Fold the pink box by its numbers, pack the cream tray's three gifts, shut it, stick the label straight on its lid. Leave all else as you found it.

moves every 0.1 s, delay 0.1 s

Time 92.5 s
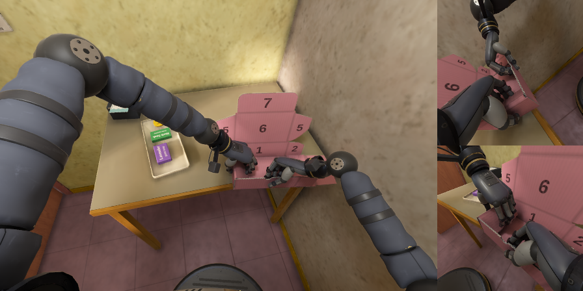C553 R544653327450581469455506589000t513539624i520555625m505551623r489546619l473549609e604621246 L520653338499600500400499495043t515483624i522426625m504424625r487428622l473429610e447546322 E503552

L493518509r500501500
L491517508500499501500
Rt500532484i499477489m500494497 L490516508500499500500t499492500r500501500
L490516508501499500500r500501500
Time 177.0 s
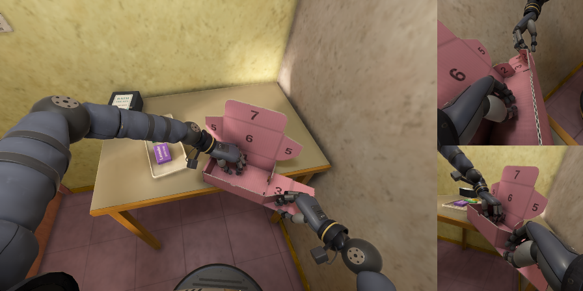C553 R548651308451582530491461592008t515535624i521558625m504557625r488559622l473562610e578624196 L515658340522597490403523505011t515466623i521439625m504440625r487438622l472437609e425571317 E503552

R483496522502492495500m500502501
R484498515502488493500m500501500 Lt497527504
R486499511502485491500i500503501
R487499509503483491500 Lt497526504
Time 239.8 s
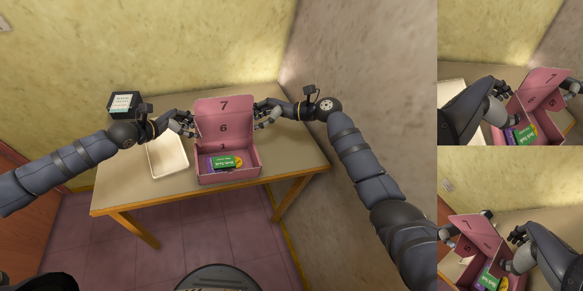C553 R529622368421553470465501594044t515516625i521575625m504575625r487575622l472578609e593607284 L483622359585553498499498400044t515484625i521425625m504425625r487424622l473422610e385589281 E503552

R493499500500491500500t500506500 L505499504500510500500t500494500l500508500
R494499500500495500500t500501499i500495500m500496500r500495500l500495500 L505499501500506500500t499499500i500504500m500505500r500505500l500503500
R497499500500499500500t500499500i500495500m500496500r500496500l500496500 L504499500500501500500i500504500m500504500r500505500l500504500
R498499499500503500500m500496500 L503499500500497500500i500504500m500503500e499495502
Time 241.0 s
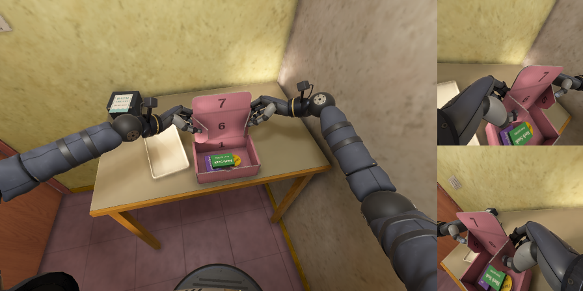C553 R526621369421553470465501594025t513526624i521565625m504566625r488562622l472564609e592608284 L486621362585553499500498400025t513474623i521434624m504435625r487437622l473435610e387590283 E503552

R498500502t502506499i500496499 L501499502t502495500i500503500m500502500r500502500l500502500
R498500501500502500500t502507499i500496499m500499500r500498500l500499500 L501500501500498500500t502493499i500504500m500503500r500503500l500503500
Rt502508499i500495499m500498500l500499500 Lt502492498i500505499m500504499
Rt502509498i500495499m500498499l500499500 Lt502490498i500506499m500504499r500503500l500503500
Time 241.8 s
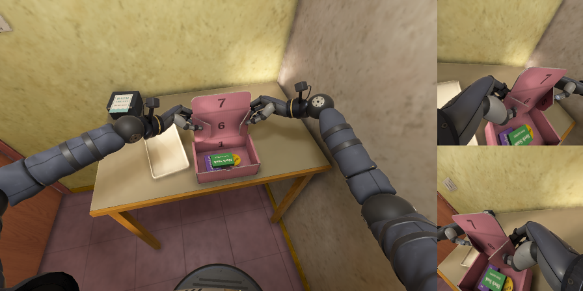C553 R525621370420553473469501595016t514531623i521561625m504562624r487559621l473560609e592608284 L486621363585553502504498400011t515466623i521440624m504440624r488442621l473440610e388592282 E503552

Rt501511497i499492498r500498499l500499500 Lt500490497i500506499
Rt501512497i499491498m500497500l500498500 Lt500490497i500506499m500503500
Rt501513496i499491497m500497499r500499500 L500499500t500489496i500507498m500504499r500501500l500501500
R501500500t501514496i500490497m500497499l500498500 Lt500489496i500507498m500505499l500502500
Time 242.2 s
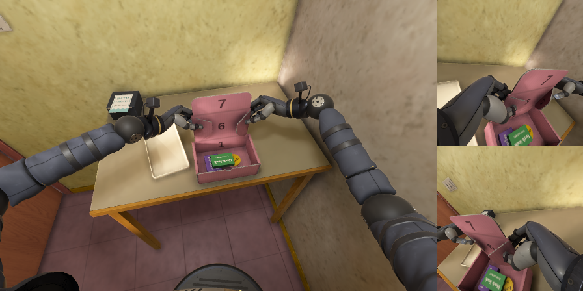C553 R525621369420553473469501595011t515533623i521559625m504559624r487558621l473559609e592608284 L486621363585553502504498400004t515462622i521443624m504443624r488442621l472442610e388592282 E503552

Rt501515495i500490497m500496499l500498500 Lt500488496i499508498l500503500
Rt500515495i500490497r500499500 Lt500486495i499509497m501505498r500501500
Rt500515495i499489496m500496499l500498500 Lt501484494i499510497m501506498l500502500
Rt500514495i499489496m500496499l500498500 Lt501483494r500502500
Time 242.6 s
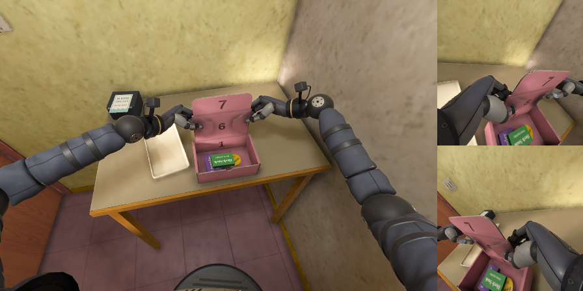C553 R525621370420553473469501595002t515539622i521555624m504556623r487557621l473557609e592608284 L486621363585553502503498400002t515462623i521444624m504445624r488444621l472445610e388592282 E503552

R500499500500499500500t500506498i500495499m500499500l500499500 L499500499500501500500t500492497i500505498m500503499r500501500
R500499500501497500500t500499500i500501500m500501500r500501500l500501500 L499499499501502500500t500501500i500499500m499500500r500499500l500499500
R499499500502496500500t500499500i500502500m500502500r500502500l500503500 L498499499502503500500t500502500i500498500m500498500r500497500l500497500
R499499500501497500500m500502500r500502500l500503500 L498498500502503500500i500498500r500497500l500497500
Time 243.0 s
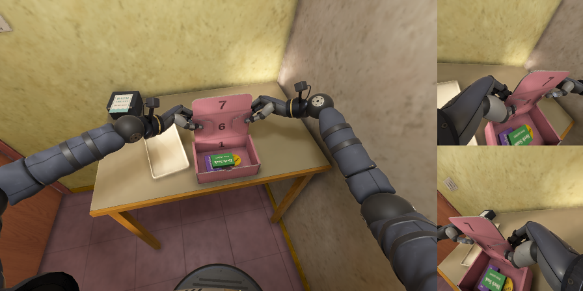C553 R525621370420553471466500594005t515536623i521556625m504556624r487557621l473556609e591608285 L486621362585553501502499400005t515464623i520443625m504444625r488444621l472445610e387590282 E503552

R499498500501497500500 L498498500501503500500
R500498499501497500500i500498499m500499499 L498498499501502501500i500501499
R502498499501498500500t501493500i500508500m500509500r500510500l501508500 L497498498501502501500t500507500i500492500m500491499r500490500l499490500e496491502
R504498498t500489500i500511500m500512500l499513500 L496498497t500511500i500488500m500489499l500486500e495492500
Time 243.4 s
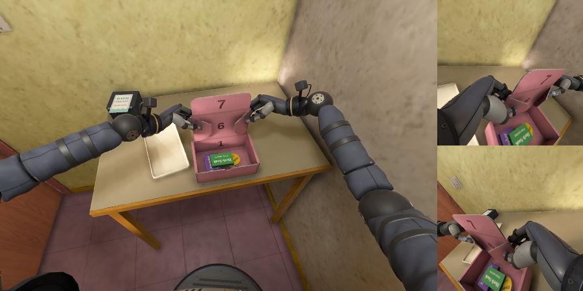C553 R524621369421554469463499593009t515535624i521559625m504558624r487559621l473558609e591607286 L485620362584553499498501400010t515466624i521441625m504442625r488442621l472443610e386588283 E503552

R506497498t501487500i500512500m500511501r500509501l499511500 L494497497t501512500i500488500m500488500r500491500l500489500e494494497
R506497498t501490500m500504501l499507500 L495497495t502509500i500495500m500495501l501494499e495496496
R507497499i500501500 L494497495i500500501
R509497499t500500501i500498500 L492497496
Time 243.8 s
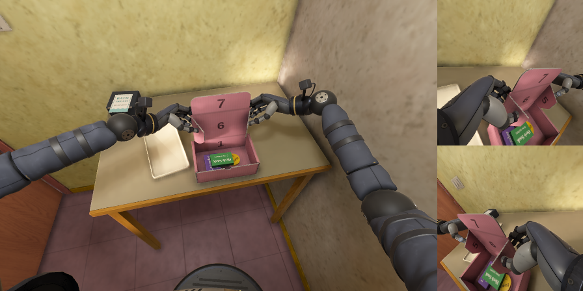C553 R527619369422554469462499593036t515520624i521573625m504570625r487570622l472572609e592607285 L483619361584554498497501400036t515480624i521428625m504429625r488430621l473429609e383585282 E503552

R514495501t500503500 L487494496t500498500
R520492503500499499500t500504500 L481491496t500496501
R523488504501500497500 L475485495t500492500i500505499m500502500
R523487504501500494500 L472480494t501484497i500509498m500504499r500499500
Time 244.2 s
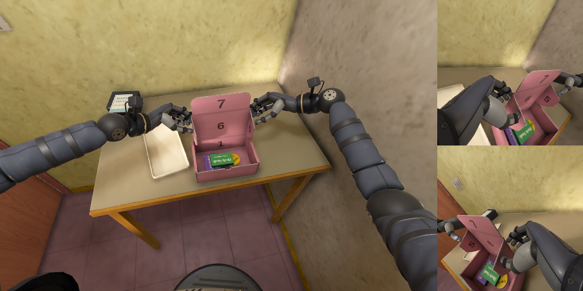C553 R534617370422555469462499592032t515523624i521570625m504570625r487570622l472573609e596604286 L476616359584554498497501400034t516478624i521430626m504430625r488430621l473428609e378579278 E503552

R518489503501500494500 L475479495t501481495i500510497m500505498
R510493501501500496500 L482482496t499504501i500496501m500498501
L490489498
R501499500 L496495500
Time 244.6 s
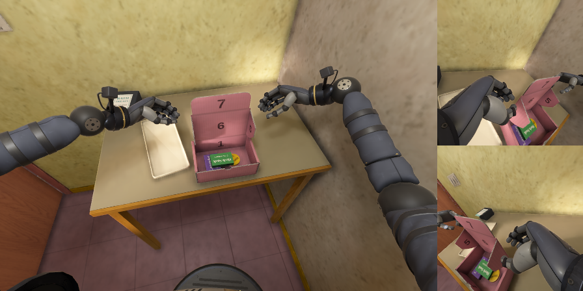C553 R540613371426560470462500592032t515523624i521570625m504570625r487570622l472573609e599601287 L466608357584554498497501400020t515469623i521434625m504432625r488429621l473428609e374573273 E503552

Lm500499500
hold
R500500500t500498500i500502500m500503500r500503500l500502500 Lt500499500i500502500m500502500l500501500
R499506500t500490500i500510500m500511500r500511500l500509500 L505498501500498501500t500495500i500506500m500505500r500504500l500505500
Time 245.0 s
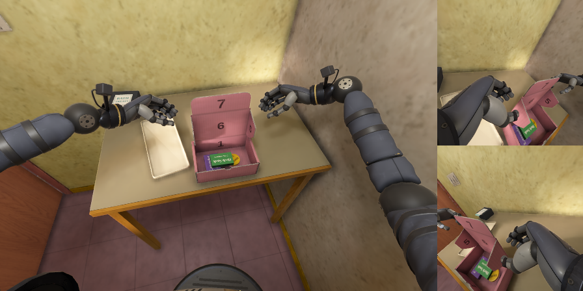C553 R541613371426561470462500592032t515523624i521571625m504570625r487571622l472573610e599601287 L466607357584554498497501400030t515476624i521431626m504430625r488429621l473428609e374573272 E503552

R496516500499500501500l500509500 L512495503500496504500m500505500
R495523500l500507500 L517491505501494505500t500496500i500505500m500505500r500504500l500505500
R495525500499500501500 L518490506501493506500t501497499i500503499m500502499r500504500
R492530498499500502500 L521488507501491508500t500501500i500501500m500501500r500501500l499500500
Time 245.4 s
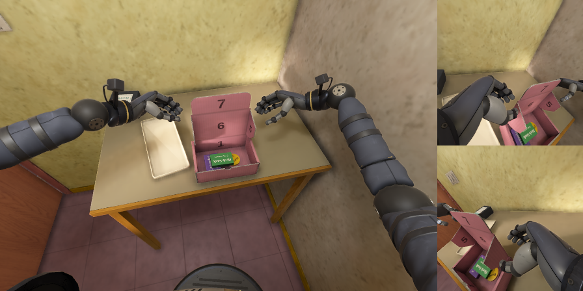C553 R539621371426559469462501592051t515514624i521580625m504581625r487581622l472583610e596604286 L472605359580559505505502400018t515470624i521438625m504436625r488434621l473434609e376574277 E503552

R487537497499500503500 L527485509502489509500t500498499i500502499m500501499r500502500l500501500
R484538497499500504500 L531485510502490510500t501491498i500505499m500503499
R483533496499500504500 L533488509501494510500t501484495i500508497m500505498
R487525496499500503500 L533493507500497510500t501488496i500506498
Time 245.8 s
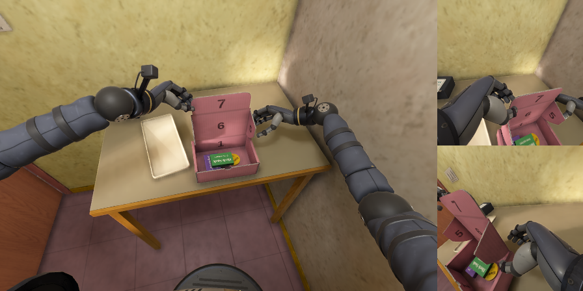C553 R532636369423554468462500592052t515514624i521580625m504581625r487581622l472583610e589609284 L484599363570570516517506402005t516461622i521443624m504439624r488436621l473435609e387580289 E503552

R493518498 L532495506499498509500t499508503i500494502m500498502
R498513499 L532495505499499509500t499513504i501493502m500496502e532497530
R499510499 L532495504499500509500i501493502e532494528
R500507499 L526497504500500507500t500503501i500498500m500499500e528494522
